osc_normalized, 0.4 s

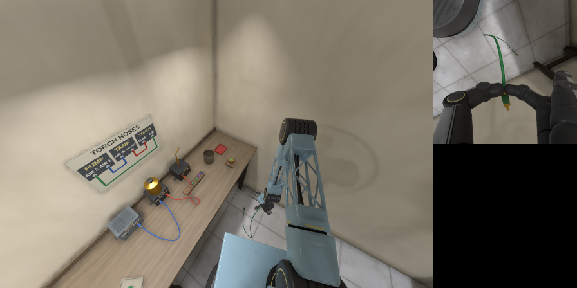R 545 3 693, 17 0 -99, 74 66 12, 0, tips 0 -15 158, 30 108 170, 0 9 161, -30 108 170. Base. Head 15 45. Camera 19 225 1814, 68 19 -71, 27 -96 0

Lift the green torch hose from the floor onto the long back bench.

[0.001, 0.000, 0.004, 0.000, 0.000, 0.000, 1.00, 0.000, 0.000, 0.000, 0.000, -0.018, 0.011, 0.000, 0.000, 0.000, 0.000, -0.048, 0.028, 0.000, 0.000, 0.000, 0.000, 0.000]
